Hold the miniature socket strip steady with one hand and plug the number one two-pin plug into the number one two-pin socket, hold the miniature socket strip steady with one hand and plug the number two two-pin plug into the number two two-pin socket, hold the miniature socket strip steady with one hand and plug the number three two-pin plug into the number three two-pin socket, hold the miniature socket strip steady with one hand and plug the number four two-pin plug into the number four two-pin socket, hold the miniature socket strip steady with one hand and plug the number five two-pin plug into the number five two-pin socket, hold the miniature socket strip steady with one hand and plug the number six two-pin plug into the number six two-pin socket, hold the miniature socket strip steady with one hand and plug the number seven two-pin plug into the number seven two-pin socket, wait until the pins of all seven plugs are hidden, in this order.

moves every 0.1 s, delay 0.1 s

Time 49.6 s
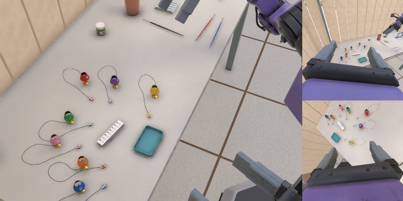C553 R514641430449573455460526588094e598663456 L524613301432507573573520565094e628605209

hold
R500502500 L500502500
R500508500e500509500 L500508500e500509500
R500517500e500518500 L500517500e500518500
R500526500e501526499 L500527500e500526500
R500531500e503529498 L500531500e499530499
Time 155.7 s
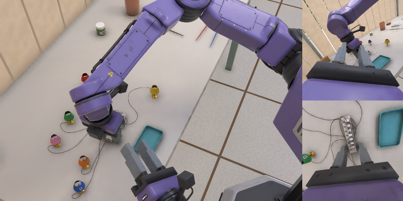C553 R473692367508598516591499459036e524620419 L492659339448489585568554549036e582679237

R508454498 L510491484
R514445500e512481509 L507493488
R520442502e514481513 L504496494
R522445503e515481512 L502498498
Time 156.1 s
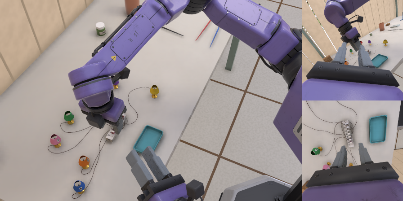C553 R477675367507599515591500459036e528613421 L494657335448489585568555549036e585678233

R519456503
R515468502
R509482501
hold
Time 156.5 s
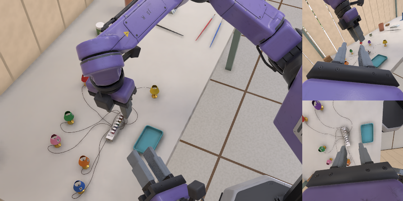C553 R483662368507599515591500459036e532609424 L494657335448489585568555549036e585678233

hold
hold
hold
hold
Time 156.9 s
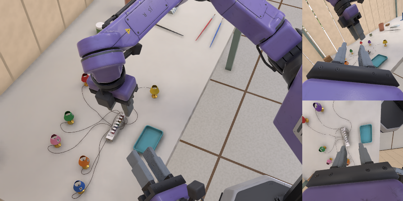C553 R483662368508598516591499459036e532608424 L494657335448489585568555549036e585678233

hold
hold
hold
hold
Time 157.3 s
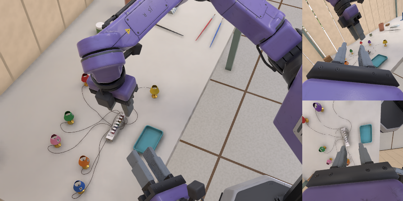C553 R483662368508598516591499459036e532608424 L494657335448489585568555549036e585678233

hold
hold
hold
hold
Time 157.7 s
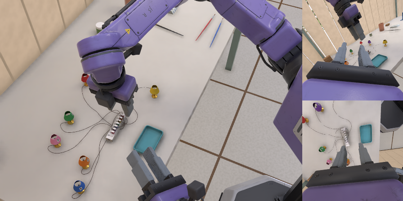C553 R483662368508598516591499459036e532608424 L494657335448489585568555549036e585678233

hold
hold
hold
hold
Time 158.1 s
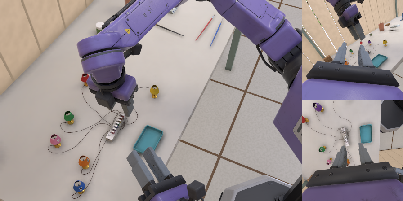C553 R483662368508598516591499459036e532608424 L494657335448489585568555549036e585678233

done
